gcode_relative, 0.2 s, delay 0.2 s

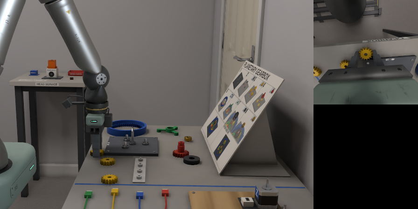R 324 169 14, 0 0 -100, 1 100 0, 41. Base. Camera 479 -973 422, 2 97 -22, 100 -1 2

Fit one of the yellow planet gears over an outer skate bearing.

G91 G1 X0.0 Y0.5 Z10.0 A0.0 B0.0 C0.0 S30.5
